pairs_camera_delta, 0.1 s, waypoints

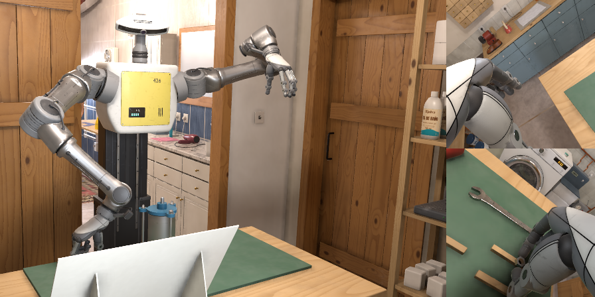R -422 356 1482, -5 99 16, -82 6 -56, 7, tips 17 34 122, 18 68 124, 7 47 80, -11 43 71. L 199 -209 1769, -4 99 16, -56 -16 81, 104, tips 9 10 133, 25 -112 135, 7 -113 135, -11 -113 131. Base. Camera 626, 4 -99 -16

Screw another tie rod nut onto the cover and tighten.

R: position x=+0 y=+0 z=+0 rotation rx=-0.1 ry=-0.4 rz=-0.2 grip=+1 thumb thumb_x=+1 thumb_y=-1 thumb_z=+0 index index_x=+0 index_y=+0 index_z=+0 middle middle_x=+1 middle_y=+0 middle_z=+0 ring ring_x=+0 ring_y=+0 ring_z=+0 | L: position x=+0 y=+0 z=+0 | base forward=+0 left=+0 turn_left=+0.0
